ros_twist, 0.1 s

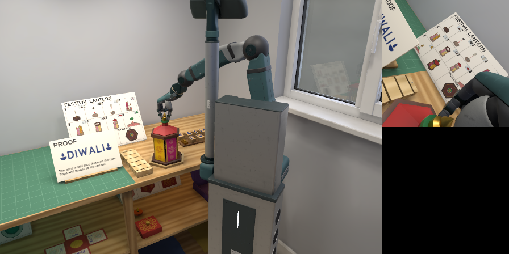R 65 498 236, 0 4 -100, 4 100 4, 10, tips 12 29 124, 16 64 125, 7 45 69. Base. Camera -1044 -347 729, 79 49 -37, 53 -85 -1

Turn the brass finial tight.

twist: {linear: {x: 0.000, y: 0.000, z: 0.000}, angular: {x: 0.00, y: 0.00, z: 0.00}}
gripper: {position: 0.012}
thumb: {thumb_x: 0.000, thumb_y: -0.033, thumb_z: 0.000}
index: {index_x: 0.005, index_y: 0.033, index_z: -0.002}
middle: {middle_x: 0.000, middle_y: 0.000, middle_z: 0.000}
cmd_vel: {linear: {x: 0.000, y: 0.000}, angular: {z: 0.00}}
